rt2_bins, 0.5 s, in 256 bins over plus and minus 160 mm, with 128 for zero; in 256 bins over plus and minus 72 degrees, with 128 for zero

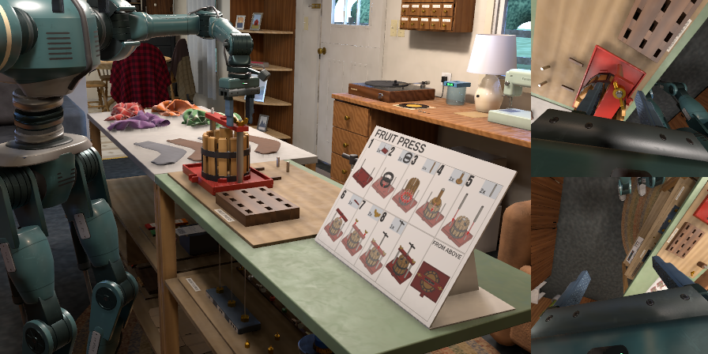R 381 -249 520, 0 0 -100, 0 100 0, 110. L 420 300 217, 0 0 -100, -38 -92 0, 58. Base. Camera 1194 -1125 519, -42 86 -28, 90 44 1

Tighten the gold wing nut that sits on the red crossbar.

0 128 128 128 128 128 128 0 128 128 128 128 128 128 242 128 128 128
